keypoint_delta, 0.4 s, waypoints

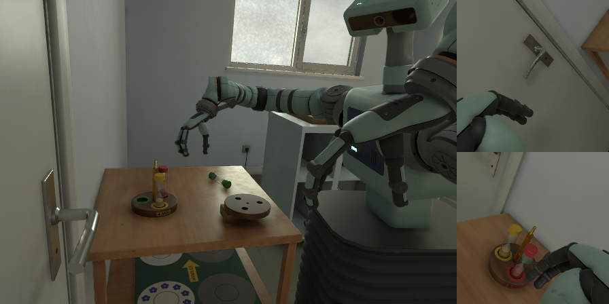R -72 258 845, 16 96 -25, -86 1 -51, 45, tips 13 10 105, 18 68 106, 3 68 105. L 145 131 306, 0 100 0, 100 0 9, 81, tips 13 10 103, 18 -89 104, 3 -90 105. Base. Camera 384, 2 29 96, 100 -8 0

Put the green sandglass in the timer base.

R532593634536477467536475450t500500500i500500500m500500500 L500500500 B500500500
